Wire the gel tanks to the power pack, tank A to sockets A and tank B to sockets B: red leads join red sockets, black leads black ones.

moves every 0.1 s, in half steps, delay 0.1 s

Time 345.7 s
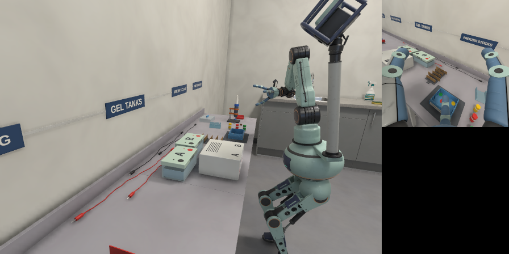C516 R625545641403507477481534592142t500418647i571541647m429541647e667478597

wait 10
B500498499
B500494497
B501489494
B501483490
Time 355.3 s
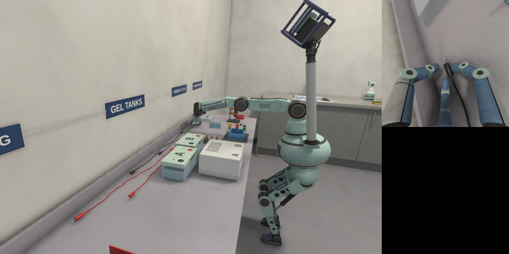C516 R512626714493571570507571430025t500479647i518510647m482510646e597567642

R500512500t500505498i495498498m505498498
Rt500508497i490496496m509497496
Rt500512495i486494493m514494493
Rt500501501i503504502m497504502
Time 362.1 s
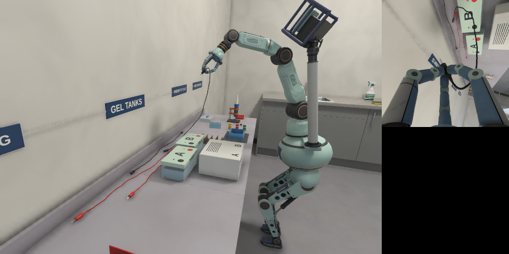C516 R520503573439575475545507411009t500489644i512505644m487505644e641480600

B500526501
B500528501
Ri485499492 B500530501
B500532500
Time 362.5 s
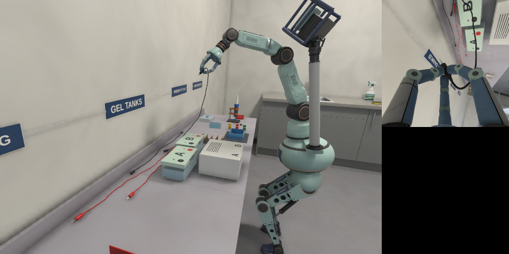C516 R516503561439575475545507411009t500489644i512505644m487505644e637480589

B500533500
B500534501
B500536501
B500537501
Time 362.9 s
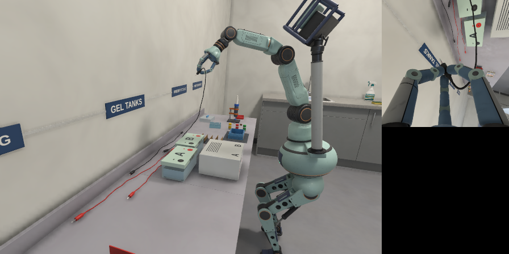C516 R512503547439575475545507411008t500489644i512505644m487505644e633480575

B500537501
B500538501
B500539501
B500540501
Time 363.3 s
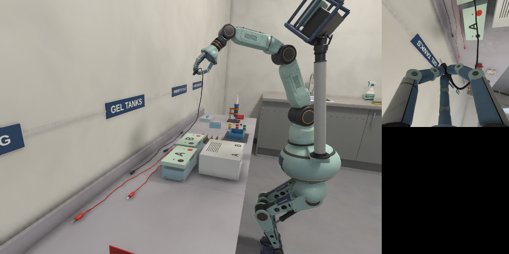C516 R506503529439575475545507411008t500489644i512505644m487505644e626480555

B500540501
B500539501
Rm513497494 B500540501
B500540501
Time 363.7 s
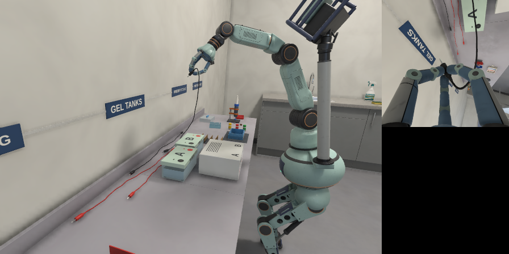C516 R501503514439575475545507411008t500489644i512505644m487505644e622480542

B500540501
B500540501
B500538501
Rm513497493 B500537501
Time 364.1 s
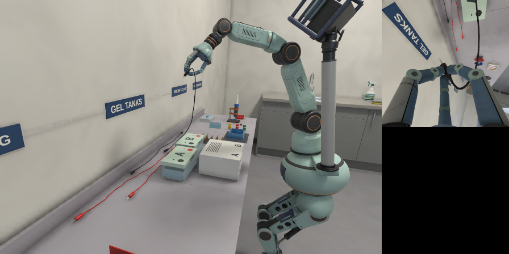C516 R495503494439575475546507411008t500489644i512505644m487505644e616480522

B500537501
B500535501
B500534501
B500532501
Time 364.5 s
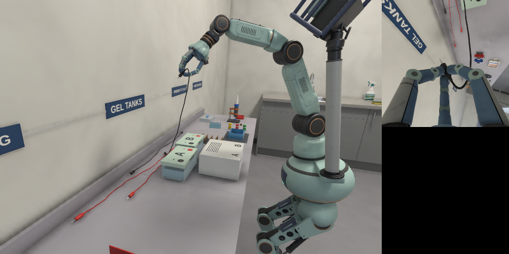C516 R491503481440575474546507412008t500489644i512505644m487505644e612480510

B500531501
B500529501
B500527500
B501526500
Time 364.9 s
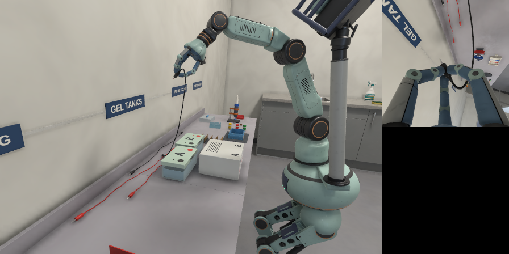C516 R487503467440575474546507412008t500489644i512505644m487505644e608480497

B501524501
B500522501
B500520500
B500517500
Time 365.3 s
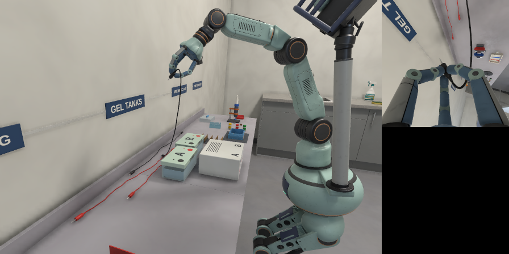C516 R483503456440575474546507412008t500489644i512505644m487505644e604480485

B500515501
B500512501
B500510500
B500508500
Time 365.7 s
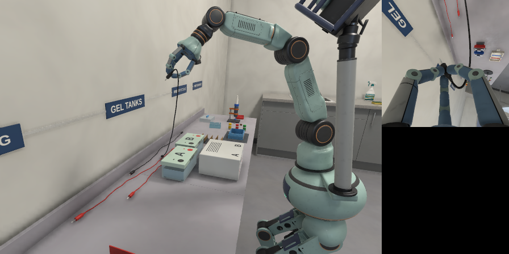C516 R482503450440575474547507412008t500489644i512505644m487505644e602480479

B500506500
hold
B500501500
B501503500
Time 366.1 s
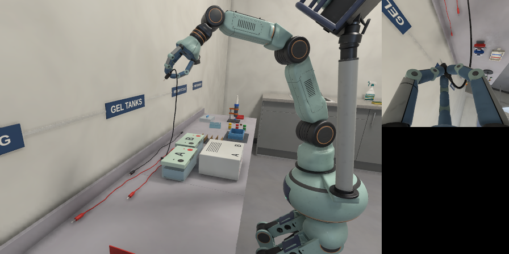C516 R481503448440575474547507412008t500489644i512505644m487505644e602480478

B502508500
B502513500
B503517500
B504520500
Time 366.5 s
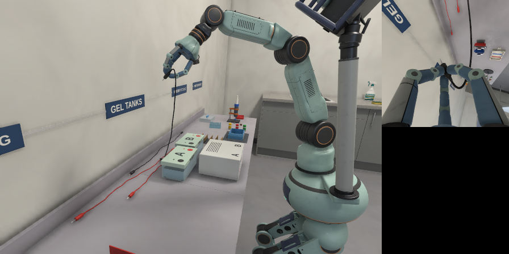C516 R479503444440575474547507412008t500489644i512505644m487505644e599480473

R500500500 B505523499
B506526499
B507530500
B507533500
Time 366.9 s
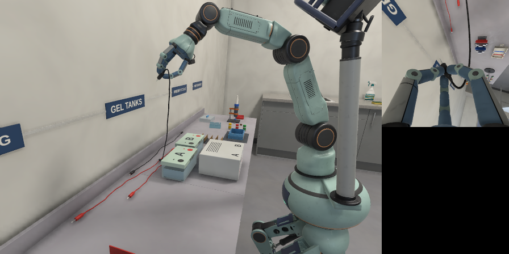C516 R475503437440575474546507412008t500489644i512505644m487505644e596480467

B507534500
B508535500
B508536499
B508538499
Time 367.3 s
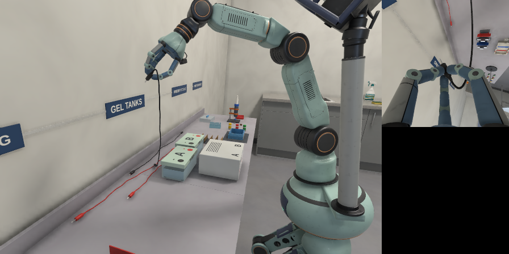C516 R467503424440575474546507412008t500489644i512505644m487505644e588480453

B508539500
B509538500
B509537499
B508536499
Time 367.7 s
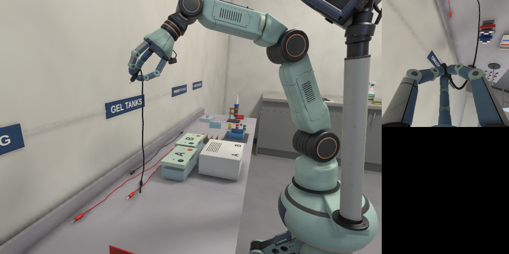C516 R459503409440575474546507412008t500489644i512505644m487505644e579480438

B507535500
B507533500
B507530500
B506528500
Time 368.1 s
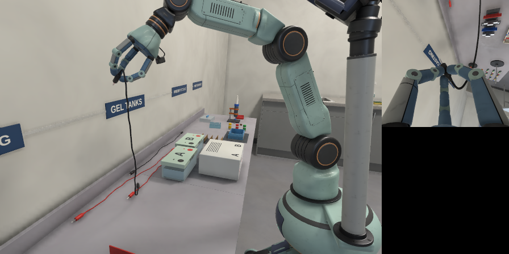C516 R450503394440575474546507412008t500489644i512505644m487505644e570480422

B505525500
B504521499
B504517499
B503513500
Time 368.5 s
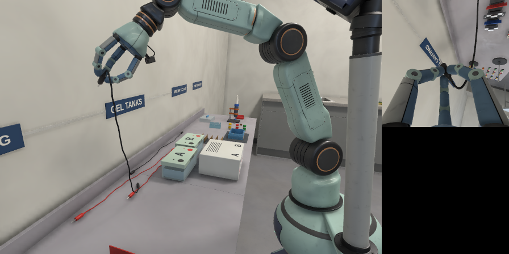C516 R445503385440575474546507411008t500489644i512505644m487505644e565480414

B502509500
B501506500
hold
hold
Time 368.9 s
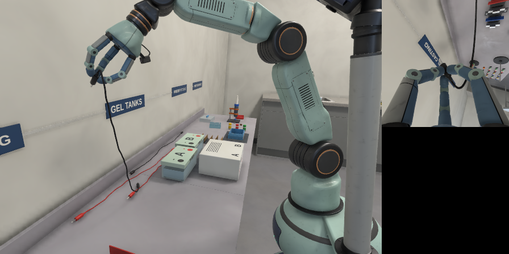C516 R443503382440575474546507411008t500489644i512505644m487505644e564480411

hold
hold
hold
hold
